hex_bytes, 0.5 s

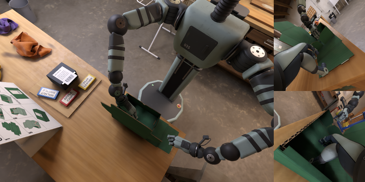R 43 791 247, -4 100 -7, 81 -1 -58, 75, tips 12 -5 105, 17 83 106, 3 83 105, -11 83 102. L 274 763 91, -25 96 13, 86 28 -42, 21, tips 13 -15 92, 14 -61 90, 5 -36 61, -8 -33 55. Base. Camera 805, 10 89 44, 99 -11 0

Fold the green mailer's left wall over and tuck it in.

7FE80580180080080056080D8B37FB7FF79D8138007CD80280080080080E8B49398918318C6A4B8008008007FE7EA804800800800800800800800800800
